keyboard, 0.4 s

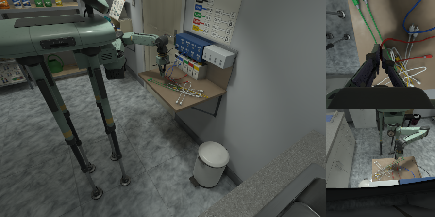R 13 595 1144, 5 100 3, 85 -6 52, 3. Base. Camera 1495, 2 63 78, 100 -2 0

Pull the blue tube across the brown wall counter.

> a22 f48 s13 k1 j2 x3
